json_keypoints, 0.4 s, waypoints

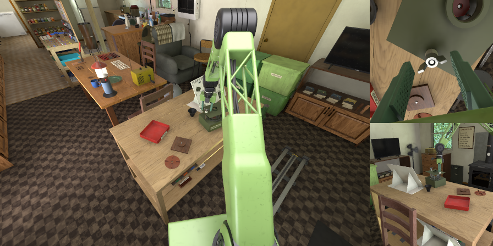R 902 -109 183, 0 0 -100, -41 -91 0, 54. Base. Head -8 43. Camera 22 183 892, 72 -10 -68, -14 -99 0
{"arm": {"points": [901.6, -108.9, 302.6, 917.1, -75.5, 182.6, 887.0, -142.8, 182.6]}, "base": [0.0, 0.0, 0.000], "head": [-0.140, 0.752]}

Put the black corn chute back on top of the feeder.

{"arm": {"points": [901.6, -109.6, 314.5, 917.1, -75.7, 194.6, 887.2, -143.1, 194.4]}, "base": [0.0, 0.0, -0.001], "head": [-0.142, 0.751]}
